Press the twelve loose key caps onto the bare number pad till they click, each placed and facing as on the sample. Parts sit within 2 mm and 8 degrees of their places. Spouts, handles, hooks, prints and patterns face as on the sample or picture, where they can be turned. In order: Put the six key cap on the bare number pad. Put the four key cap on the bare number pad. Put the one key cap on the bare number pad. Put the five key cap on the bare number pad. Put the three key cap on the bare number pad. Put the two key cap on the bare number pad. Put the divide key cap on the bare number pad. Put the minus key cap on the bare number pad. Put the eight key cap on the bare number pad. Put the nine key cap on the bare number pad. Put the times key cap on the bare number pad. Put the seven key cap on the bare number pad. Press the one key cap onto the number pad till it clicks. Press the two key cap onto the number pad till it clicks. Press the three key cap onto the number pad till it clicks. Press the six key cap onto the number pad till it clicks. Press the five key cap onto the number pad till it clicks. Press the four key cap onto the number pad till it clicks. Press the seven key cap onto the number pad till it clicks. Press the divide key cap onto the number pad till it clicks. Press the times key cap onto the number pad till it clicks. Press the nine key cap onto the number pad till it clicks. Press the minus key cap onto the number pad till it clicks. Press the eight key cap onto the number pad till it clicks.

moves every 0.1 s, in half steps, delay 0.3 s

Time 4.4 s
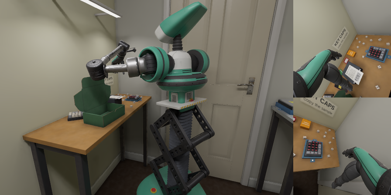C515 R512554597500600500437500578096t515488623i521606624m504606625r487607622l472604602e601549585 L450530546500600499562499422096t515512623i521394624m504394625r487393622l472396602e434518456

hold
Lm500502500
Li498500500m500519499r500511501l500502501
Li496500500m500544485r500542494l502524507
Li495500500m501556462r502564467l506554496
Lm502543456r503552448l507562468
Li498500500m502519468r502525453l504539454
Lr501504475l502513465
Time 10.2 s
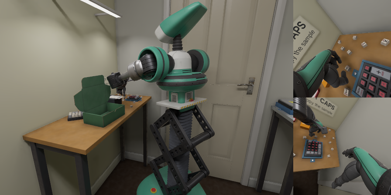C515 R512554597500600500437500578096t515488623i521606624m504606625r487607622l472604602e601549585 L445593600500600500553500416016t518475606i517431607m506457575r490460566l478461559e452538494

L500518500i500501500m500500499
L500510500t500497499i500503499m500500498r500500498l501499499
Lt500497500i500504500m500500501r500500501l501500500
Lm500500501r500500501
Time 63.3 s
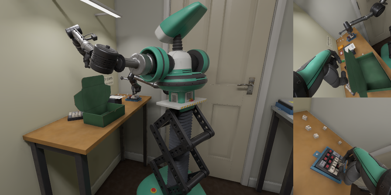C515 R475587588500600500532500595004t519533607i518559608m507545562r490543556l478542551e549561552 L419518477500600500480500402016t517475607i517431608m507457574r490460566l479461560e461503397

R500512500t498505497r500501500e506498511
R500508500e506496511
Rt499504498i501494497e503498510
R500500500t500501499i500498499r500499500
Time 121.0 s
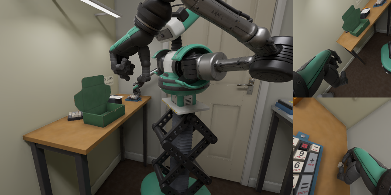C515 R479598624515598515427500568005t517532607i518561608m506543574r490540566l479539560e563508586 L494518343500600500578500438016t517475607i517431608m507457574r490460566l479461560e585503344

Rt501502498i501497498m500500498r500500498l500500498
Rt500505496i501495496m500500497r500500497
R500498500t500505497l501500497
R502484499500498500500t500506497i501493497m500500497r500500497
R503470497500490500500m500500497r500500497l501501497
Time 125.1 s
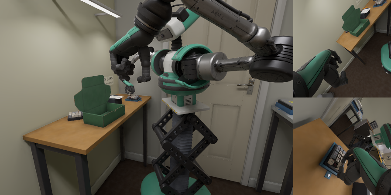C515 R464587593493598480594500466003t518533607i519558608m506545563r490543556l478542551e501489580 L494518343500600500578500438016t517475607i517431608m507457574r490460566l479461560e585503344

R505510509500496500500i499499500
R501514504t499501502i499500503m500499511r500497510l501497509
R500516500t499502502
R500514500t499503501
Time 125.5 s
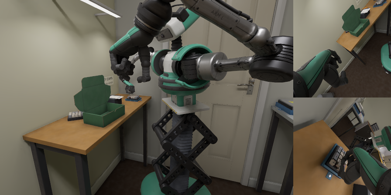C515 R464587595494598480596500471000t518538605i520551605m506545563r490543556l478542551e501490581 L494518343500600500578500438016t517475607i517431608m507457574r490460566l479461560e585503344

R500500500t500504501
hold
Rt500501499i500498499
Rt501504497i501495497m500500498r500500498l500501498
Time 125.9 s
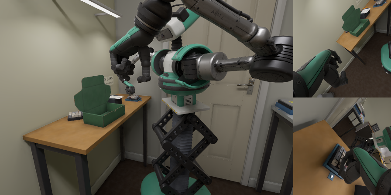C515 R464589596494598480596500471000t517540605i519552607m506543573r490540565l479539559e500491581 L494518343500600500578500438016t517475607i517431608m507457574r490460566l479461560e585503344

Rt501505496i501493496m500500497r500500497l501500497
Ri501494497m500500497
Rm500500498r500500498l501500498
Rt501501499i500500499r500500499l500501500
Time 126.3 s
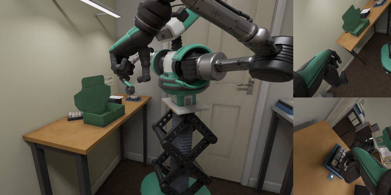C515 R464589596494598480596500471000t517541606i519551607m506543572r490540565l479539558e500491581 L494518343500600500578500438016t517475607i517431608m507457574r490460566l479461560e585503344

Rt500492502i499510501m500500502r500500502l500500501
Rt500486501i498517501m500499503l500500503
Rt500486500i498516501l500500502
Rt500487501i498513501m500500502r500500502l500500502
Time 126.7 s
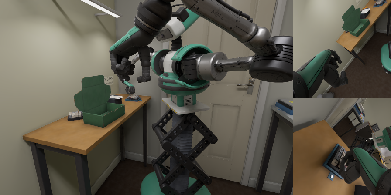C515 R464589596494598480596500471000t517540606i519552607m506544570r490540562l479540556e500491581 L494518343500600500578500438016t517475607i517431608m507457574r490460566l479461560e585503344

Rt500494500i499505500
Rt500498500i500501500m500501501
R500496500
R500488500
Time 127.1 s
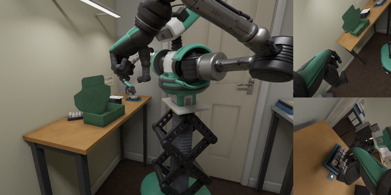C515 R464589596494598480596500471016t517525606i517570608m506543573r490540565l479539559e500491581 L494518343500600500578500438016t517475607i517431608m507457574r490460566l479461560e585503344

R502482499500502500500i500499500
R504482499500504500500
R512482495504518499500
R522482489507542496500
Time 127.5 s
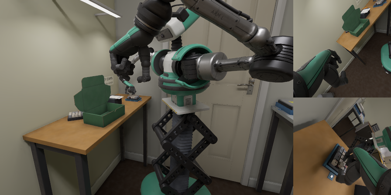C515 R464587596494598480596500471017t517524606i517570608m506544574r490540566l479539560e501489581 L494518343500600500578500438016t517475607i517431608m507457574r490460566l479461560e585503344

R536484484511564494500
R544490482512576490500
R549494481511582488500e524454488
R549498481510584487500
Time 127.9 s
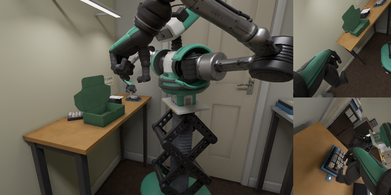C515 R467584594492599485588500453017t517524606i517569608m506544574r490540566l479539560e505484580 L494518343500600500578500438016t517475607i517431608m507457574r490460566l479461560e585503344

R546500480509584485500
R546500480504584483500
R546500483502584483500
R547498485502584483500
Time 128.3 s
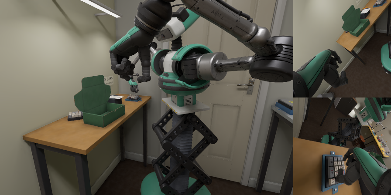C515 R477583591495600498549500413017t517524606i517569608m506544574r490540566l479539560e510475578 L494518343500600500578500438016t517475607i517431608m507457574r490460566l479461560e585503344

R540500488499584483500
R524500498496584483500
R502500512493584485500
R477500522491584486500
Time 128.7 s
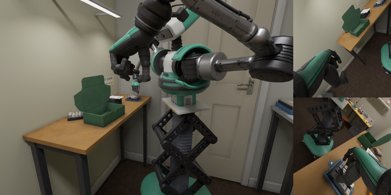C515 R487583588507600500492500400017t517524606i517569608m506544574r490540566l479539560e515469576 L494518343500600500578500438016t517475607i517431608m507457574r490460566l479461560e585503344

R460500527489584486500e497510505
R455500527487584487500e494510505
R455500527487582490500
R455500527486582493500
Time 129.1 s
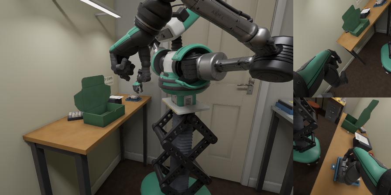C515 R486583589514598488438500422017t517524606i517569608m506544574r490540566l479539560e517470577 L494518343500600500578500438016t517475607i517431608m507457574r490460566l479461560e585503344

R458502527483584496500
R459502526483584498500
R461504525484580500500
R464506519486574501500
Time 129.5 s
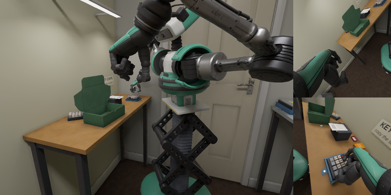C515 R477583594510595471405500469017t517524606i517569608m506544574r490540566l479539560e518471578 L494518343500600500578500438016t517475607i517431608m507457574r490460566l479461560e585503344

R471510516487562503500
R482512510491546502500
R491508505496528501500
R496504501498512501500
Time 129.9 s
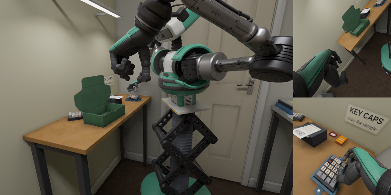C515 R468584599491591460403500523017t517524606i517569608m506544574r490540566l479539560e522471579 L494518343500600500578500438016t517475607i517431608m507457574r490460566l479461560e585503344

hold
hold
hold
R496502493
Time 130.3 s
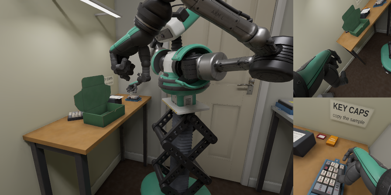C515 R466586600483590459408501540017t517524606i517569608m506544574r490540566l479539560e524472580 L494518343500600500578500438016t517475607i517431608m507457574r490460566l479461560e585503344

R496504485
R494510484
R494512487501500502500
R495516488t499502500i500497499r500500499l500500499
R496516493t500502500i500498500r499500500l500499500
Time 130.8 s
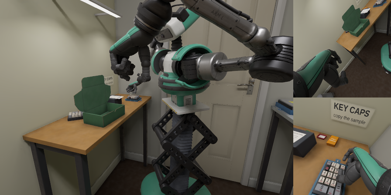C515 R466586598483590459408500539017t517524606i517569608m506544574r490540566l479539560e525472580 L494518343500600500578500438016t517475607i517431608m507457574r490460566l479461560e585503344

R498512494l500500499
R499508498t500504499i500497499m500500498r500500498l500500499
Rt500504500i500496500m500500501r500500501l500501500
Ri500495500m500500501r500500501l500500501
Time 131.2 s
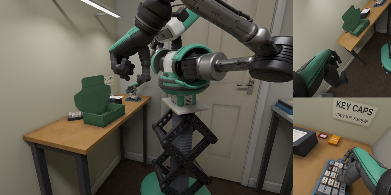C515 R465590596482590460408500539014t517526606i517567607m506544574r490540565l479539559e525474582 L494518343500600500578500438016t517475607i517431608m507457574r490460566l479461560e585503344

Rt500503501i500496501
Ri500495500
Rt500502500i500495500
Rt500498500i500495500
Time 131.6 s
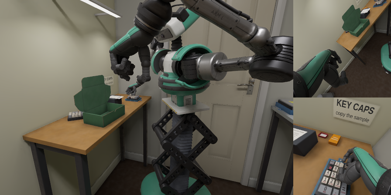C515 R465590596482590460408499539009t517529606i518563608m506543574r490540566l478539559e525475582 L494518343500600500578500438016t517475607i517431608m507457574r490460566l479461560e585503344

Rt500499500i500499500
Rt500502499i500499499m500500499r500500499l501500499
Rt501506498i501497498m500500497r500500497l501500497
Rt501507497i501495497
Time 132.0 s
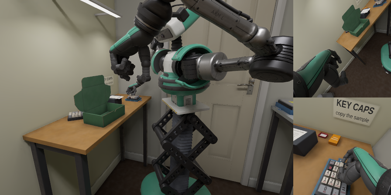C515 R465590596482590460408499539006t517530606i518558608m506543574r490540566l478539560e525475582 L494518343500600500578500438016t517475607i517431608m507457574r490460566l479461560e585503344

Rt501505498m500500497r500500497
Rt500506498i501493497m500500497r500500497l501500497
R499496498m500500497
R499492498m500500497r500500497
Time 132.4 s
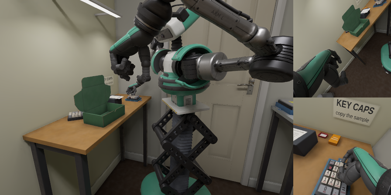C515 R465590596482590460408500539004t518532606i518559608m506544572r490540564l479539557e525475582 L494518343500600500578500438016t517475607i517431608m507457574r490460566l479461560e585503344

R500484500m500500497r500501497l500500498
R500480500502500499500
R492474506507498496500m500500497r500501497l500501498
R485472513515496493500
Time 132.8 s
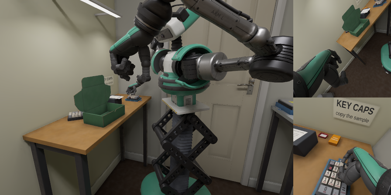C515 R464589596482590460408500539003t518533606i518559609m507544568r490540560l479539555e525474581 L494518343500600500578500438016t517475607i517431608m507457574r490460566l479461560e585503344

R478478518525492490500m500500497r500501498
R475490520533490486500m500501498l500501499
R474496522540488485500
R473498524543488486500
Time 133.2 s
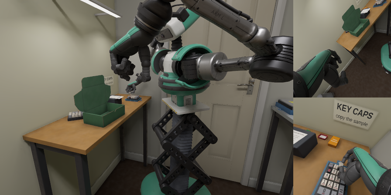C515 R463584598486593466407500538003t518533606i518559608m507544565r490541557l479540552e525469578 L494518343500600500578500438016t517475607i517431608m507457574r490460566l479461560e585503344

R478498521538490489500m500501499r499501499l500501499
R486498514528492493500e568544532
R488500510522494492500e576562536
R488500510522494492500e558560530
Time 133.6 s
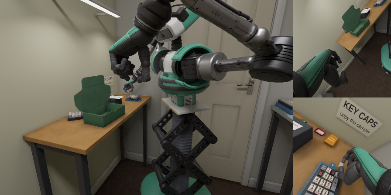C515 R458584603497600492405500530004t518533606i518559608m507545563r490541557l478541551e529470580 L494518343500600500578500438016t517475607i517431608m507457574r490460566l479461560e585503344

R482502512529492491500e536558525
R478504521539490491500
R472510523546488490500
R472514523549486491500
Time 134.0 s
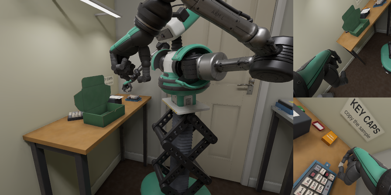C515 R455584606502600508403500525004t518533606i518559608m507545562r490542556l478542551e541481586 L494518343500600500578500438016t517475607i517431608m507457574r490460566l479461560e585503344

R477522519548486492500
R481530515549486493500
R488534510547488495500
R491534505543488496500
